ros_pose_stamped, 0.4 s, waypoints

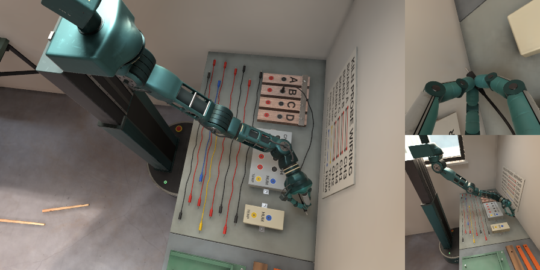R 689 -255 99, 41 -56 -72, -42 58 -69, 3, tips 0 -5 151, 11 6 151, -10 6 150. Base. Camera 482 -411 1247, -20 30 -93, 97 21 -14
pose: {position: {x: 0.6894, y: -0.2553, z: 0.0992}, orientation: {x: -0.284, y: 0.883, z: -0.356, w: 0.115}}
gripper: {position: 0.0029}
thumb: {thumb_x: 0.0000, thumb_y: -0.0054, thumb_z: 0.1510}
index: {index_x: 0.0106, index_y: 0.0061, index_z: 0.1513}
middle: {middle_x: -0.0100, middle_y: 0.0058, middle_z: 0.1499}
base: {forward: 0.0000, left: 0.0000, turn_left: 0.000}

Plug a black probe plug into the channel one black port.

pose: {position: {x: 0.6893, y: -0.2555, z: 0.1765}, orientation: {x: -0.284, y: 0.883, z: -0.356, w: 0.115}}
gripper: {position: 0.0231}
thumb: {thumb_x: 0.0000, thumb_y: -0.0036, thumb_z: 0.1500}
index: {index_x: -0.0246, index_y: -0.0144, index_z: 0.1180}
middle: {middle_x: 0.0229, middle_y: -0.0132, middle_z: 0.1190}
